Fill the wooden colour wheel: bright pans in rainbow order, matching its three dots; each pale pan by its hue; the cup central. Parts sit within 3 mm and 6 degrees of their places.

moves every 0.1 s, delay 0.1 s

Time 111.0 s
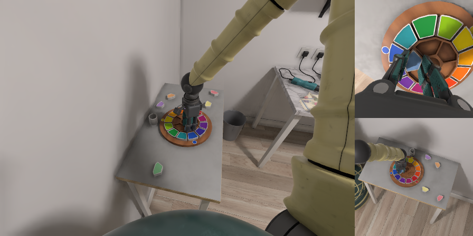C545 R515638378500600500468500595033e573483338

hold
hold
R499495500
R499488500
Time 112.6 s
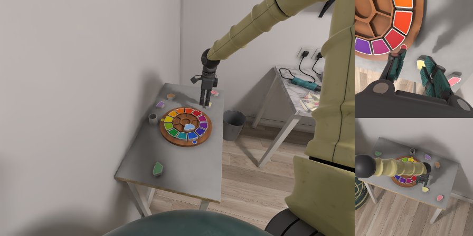C545 R540632423500600499522501597047e585493345

R528503551501517499500e500523518
R527505551501517499500e496525520
R526507547501517499500e495526520
R523510542501515500500
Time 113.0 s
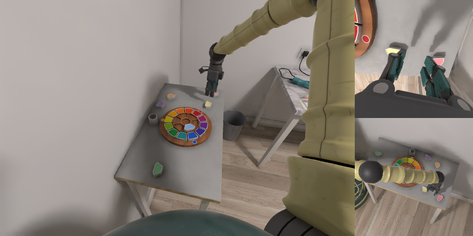C545 R552634445500600499547501588047e586504353

R518510533501511500500
R512507522501508499500
R506503512501505499500
R502501505
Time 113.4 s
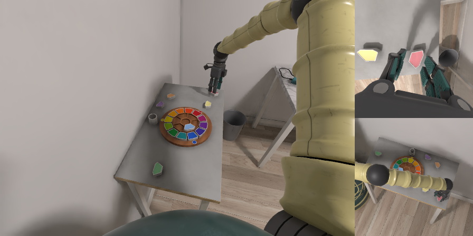C545 R559638458500600499560501580047e584514359

hold
R500500500501500500500
R499499500
hold
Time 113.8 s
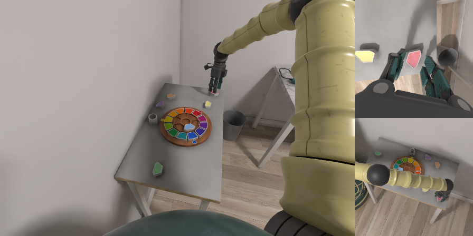C545 R559638459500600500561500579047e584515360

hold
hold
R499505499
R498510499
R498513499
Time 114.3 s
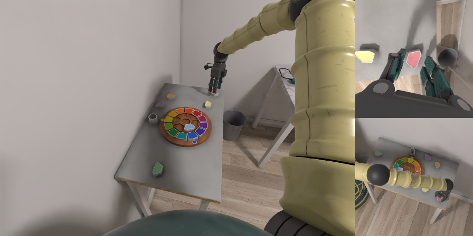C545 R559639459500600500561500579047e584516361

R499512500
R500507500
R500503500
hold
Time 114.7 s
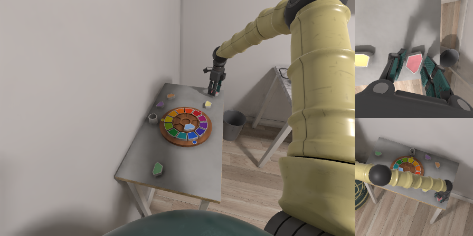C545 R559644459500600500561500579047e583518362

R499500499500500500478
hold
hold
hold
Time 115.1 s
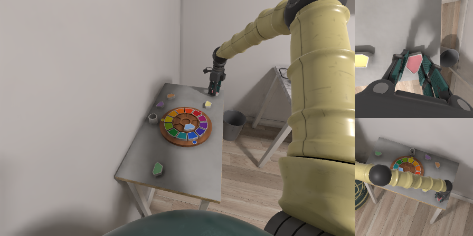C545 R558644459500600500561500579033e583518362

R500493500
R500484500
R497475496
R492470488
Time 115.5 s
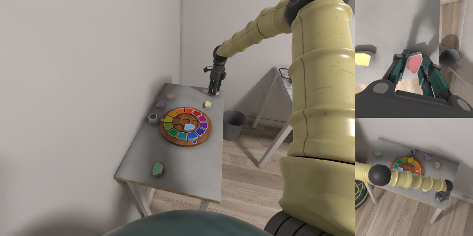C545 R559641459500600500561500579033e583517361

R486473478500501500500
R480482469
R474491462500501499500
R471496458499502499500
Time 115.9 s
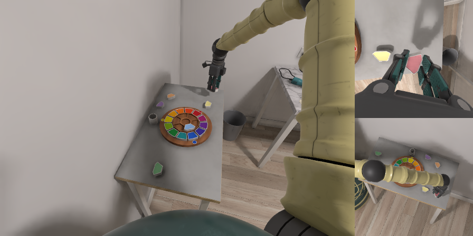C545 R553631450500600501562500579033e582505355

R470498456499502500500e490476484
R470499455
R471499455499502500500
R470499455
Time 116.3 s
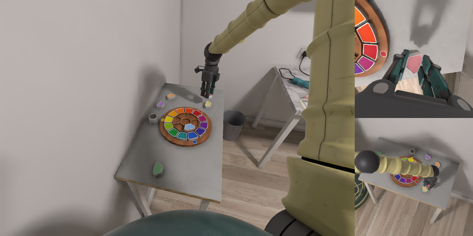C545 R541630431500600501563499577033e577494347

R469500455499502500500
R470500455
R472500458500501501500
R475501463499501501500
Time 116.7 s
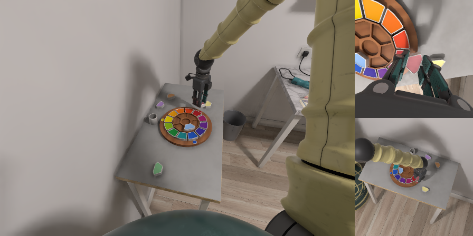C545 R528630412501600501566499576033e567484340

R481502471499501500500
R486503480499501500500
R491503488
R496502495
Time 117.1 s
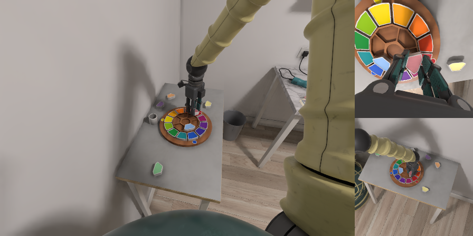C545 R520631399501600500567499575033e560479336

R499501498
R499501499
hold
hold
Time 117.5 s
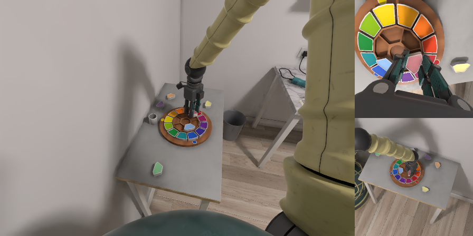C545 R519632397500600500567500574033e559479336

hold
hold
R500503500
R500506501500501500500
R500508501
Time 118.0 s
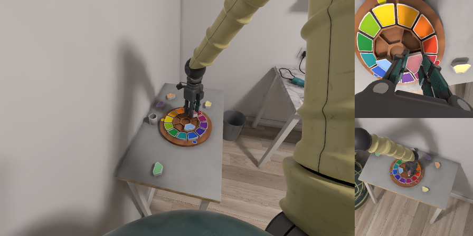C545 R519633398500600500567500574033e559479336

R500508500
R500509499501500500500
R499509499
R499506500
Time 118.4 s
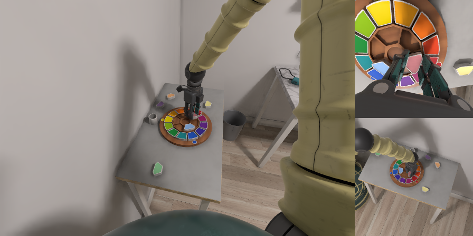C545 R519637398500600500567500574033e557481338

R500503500
hold
hold
hold
R500500500500500500510
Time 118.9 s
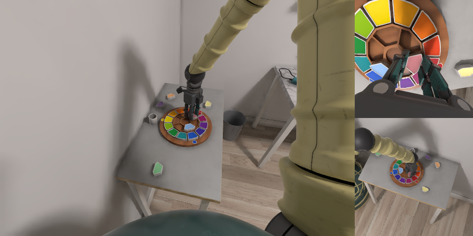C545 R519638398500600500567500574033e557482339

R500500500500500500508
hold
hold
hold
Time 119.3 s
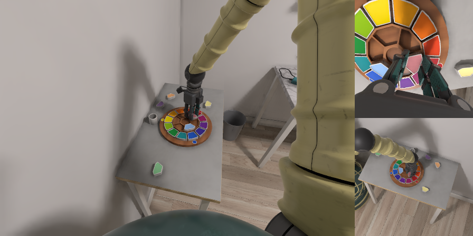C545 R519638398500600500567500574033e557482339

hold
R499499500
R499492500
R499486501500501500500
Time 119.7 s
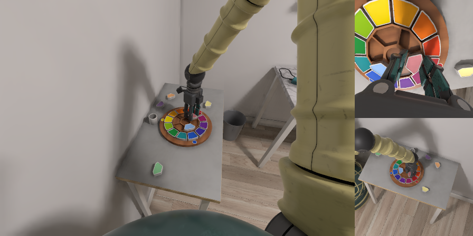C545 R519638398500600500567500574041e557482339

R497487505500506500500
R494492513500513500506e493500500
R489495523500522500500e483504505
R485496531500529500500e473507508
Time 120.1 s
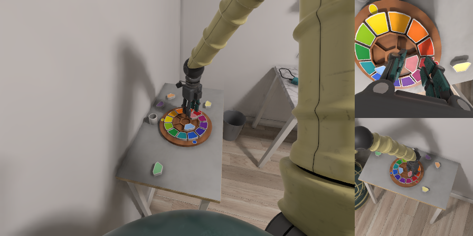C545 R517633402500600500577500564047e556480338

R482497536500534500500e466511510
R481499538500537500500e462514511
R481500539501538500500e461516511
R481500540501539499500e461518511
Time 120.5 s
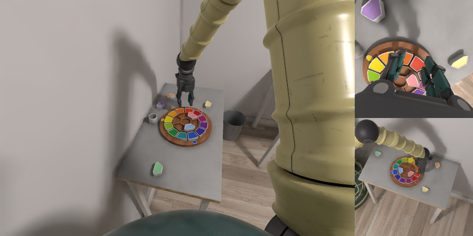C545 R509632417500600499599500517047e542485341

R481501540501539499500e461521511
R481502539501538500500e462524511
R481504539501538500500
R481506539501537500500
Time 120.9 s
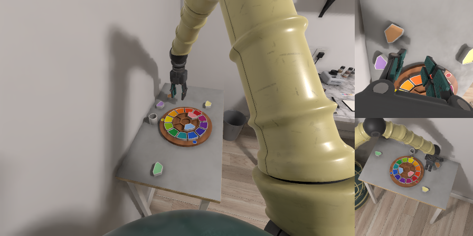C545 R501632434500600499591499459047e525494346

R483509535501533500500
R486511529501528500500
R491509521502521500500
R494506513501513500500
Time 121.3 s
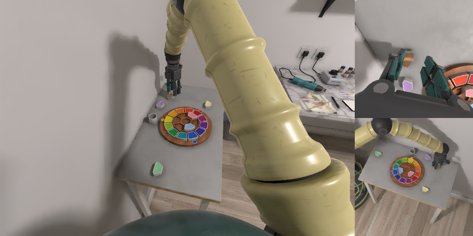C545 R493636448500600499563499422047e512508352

R497502506501506500500
R499501503501503500500
hold
hold
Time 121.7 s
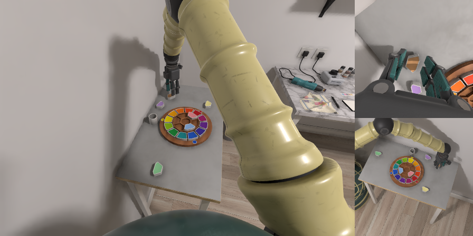C545 R492638451500600500555500416047e509512353

hold
R501505500500501500500
R501510500500502500500
R500513501
R500512500
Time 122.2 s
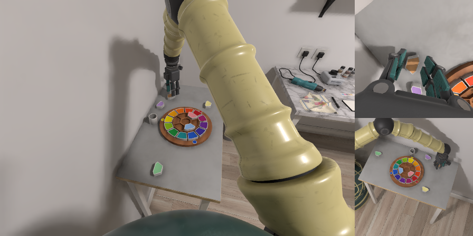C545 R492640451500600500554500416047e509513354

R500509499
R500504500500500500478
R500501500
hold
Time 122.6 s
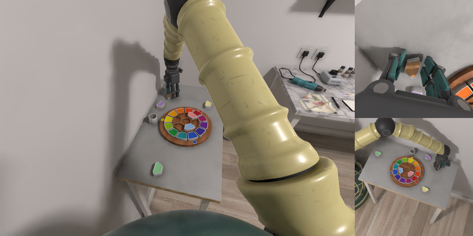C545 R492644451500600500554500416047e508515355

hold
R499498500
R499489500
R500479499500499500500
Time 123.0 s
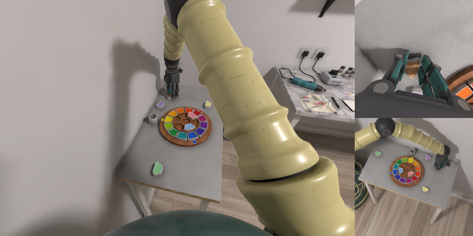C545 R492644451500600500554500416033e508515355

R501471495500494500490
R502471490500486500500
R503478485500476500500
R504486480499469500500
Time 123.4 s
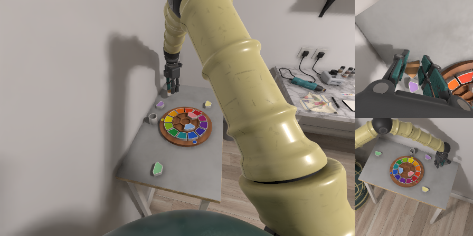C545 R493633449500600501562500422033e511508351

R505494477499464500500
R505498474499460500500
R505499473499459500500
R505499474499459500500
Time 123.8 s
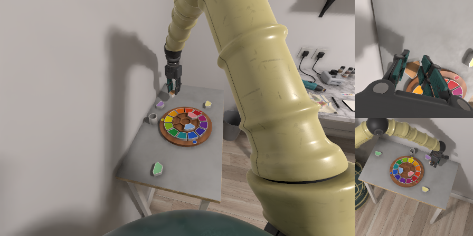C545 R495630440500600501593500464033e520498348

R505500474499459500500
R505500474499459500500
R505500473499459500500e535489498
R505499474500459500500
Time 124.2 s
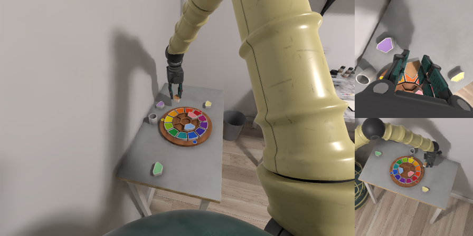C545 R497630428501600500597499525033e533492346

R506499474499459500500
R506499474499459500500
R505500474499459500500
R505500474499460500500
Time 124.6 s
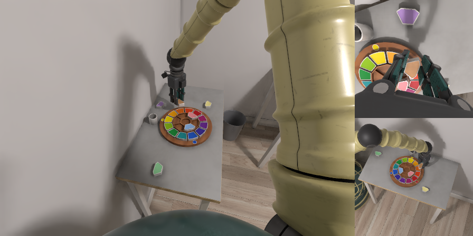C545 R500630417501600501564499577033e547488345

R505500474499460500500
R505500474499460500500
R504501476499464500500
R504502480499470500500
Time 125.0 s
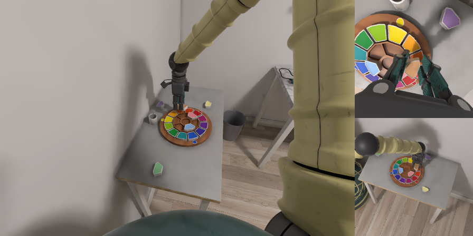C545 R502630406501600500508499600033e560487344

R503502486500478500500e521505501
R502502491500485500500e515505502
R501502495499492500500e507503502
R500502498499497500500
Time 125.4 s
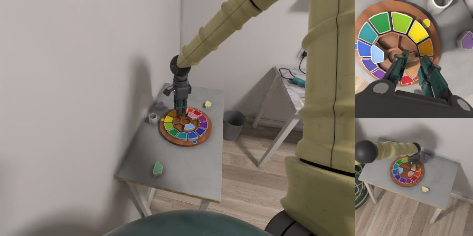C545 R504631400500600501472500596033e569488344

R499502499500499500500
hold
hold
hold
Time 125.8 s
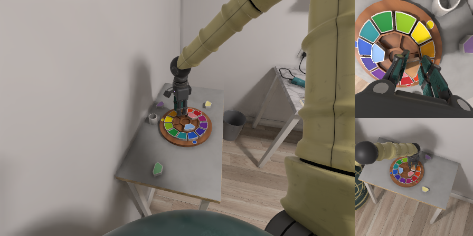C545 R504632399500600500469500595033e569489345

hold
R499502499
R499505499
R499508499
R500509499
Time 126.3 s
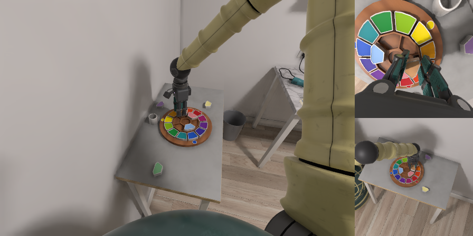C545 R504634399500600500470500595033e569489345

R500510499
R500509500
R500506500
R500503500
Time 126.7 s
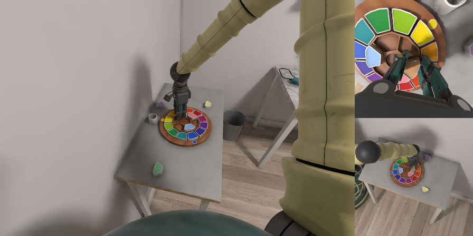C545 R504638399500600500470500595033e567491347

hold
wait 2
R500500500500500500510
R500500500500500500508
hold
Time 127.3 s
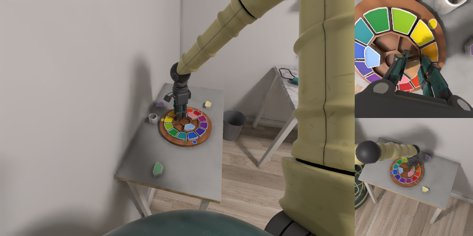C545 R504638399500600500470500595033e567491347

R499500499
R499496499
R500488500
R496485503500497501500
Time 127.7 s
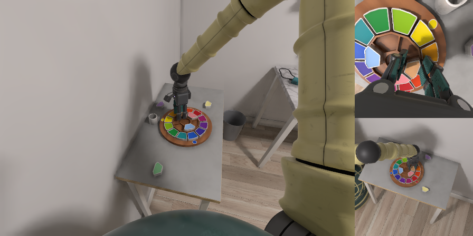C545 R504638398500600500470500595041e567491347

R490489509499493504500
R481496518497487506506
R471498527495480509500
R464500533493475512500
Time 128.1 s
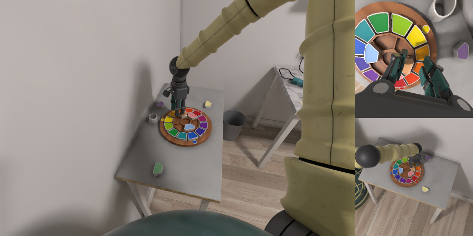C545 R499633403495600498460500591041e572495349

R461502536491473513500
R462505536491474512500
R466507532491476510500
R473506524493481508500
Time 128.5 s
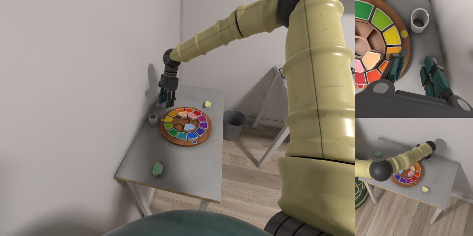C545 R483633417483597481428501570047e576518364

R481505516495487505500
R487504509497493503500
R492503504499497502500
R497501501500499501500
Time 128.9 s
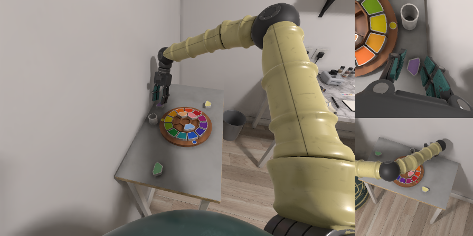C545 R475636425481593468415500553047e568532371

hold
hold
hold
R499505499500499500500
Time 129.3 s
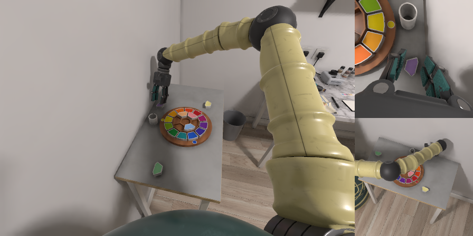C545 R474636425480593468414500552047e568533371

R499510499
R499513499
R500512499
R500508499
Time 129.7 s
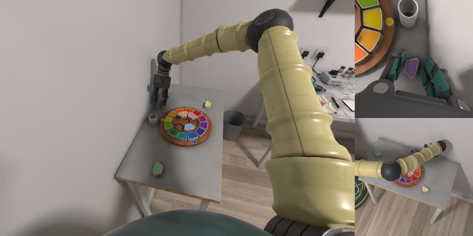C545 R474640425481593468414500551047e567535372

R500504500500500500478
hold
hold
hold
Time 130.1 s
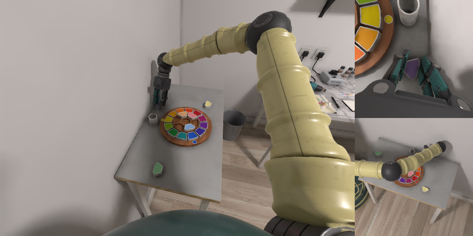C545 R474642425481593468414500551033e567536373

R500498499
R499490499
R500480499
R503472497500506499500e512485493
R508472494500514499500e521479489
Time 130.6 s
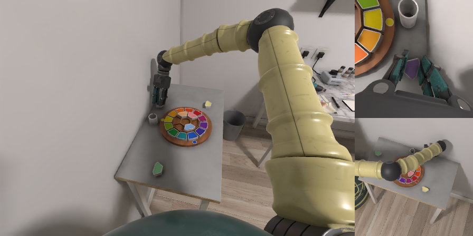C545 R474638425481593468414500551033e568534371

R513478490500523500500
R518486485500530500500
R521493482500536500500
R522497482500539500500
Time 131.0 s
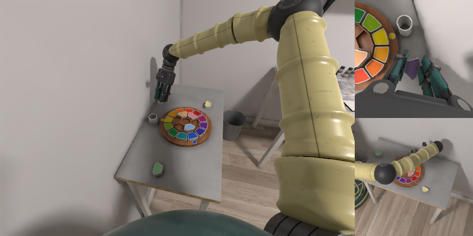C545 R479629421472593476435500576033e579523366

R523499482500540500500
R524499481500540500500
R524499481500540500500
R524499481500540499500
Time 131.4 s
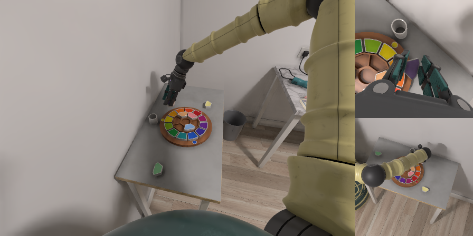C545 R489629413462593496489500599033e588507354

R524499482500541499500
R524499482500541499500
R525499481500540499500
R525499482500540498500
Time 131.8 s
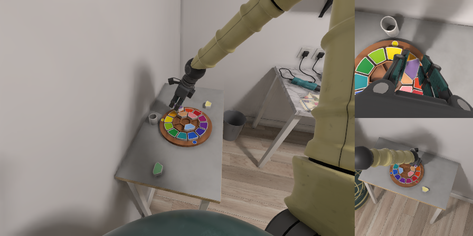C545 R500629406466592518548500588033e575484339

R525499482500540498500
R523499482500540499500
R523500481500540499500
R523500481499540499500
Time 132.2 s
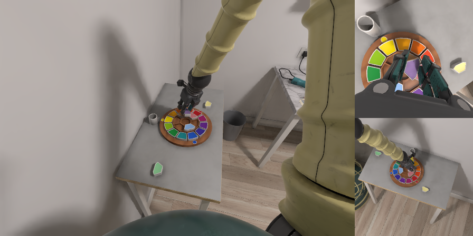C545 R511628398482592534589500545033e546470325

R520502483499536499500
R517503486500530499500
R512504489500522499500
R507503492499515499500
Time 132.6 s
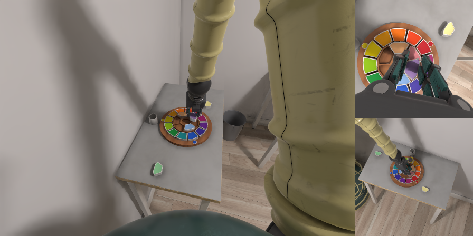C545 R521629391502592538600500494033e520468314

R503503495499508500500
R501503498
hold
R500501500
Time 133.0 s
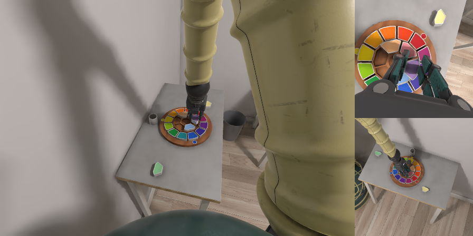C545 R523630389508593537598500479033e513470312

hold
hold
R500500499500501500500
hold
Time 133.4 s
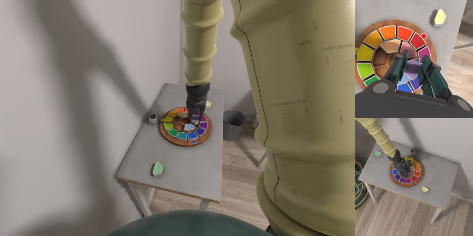C545 R523630389508593537598500479033e513470312

hold
hold
R500503500
R500506500
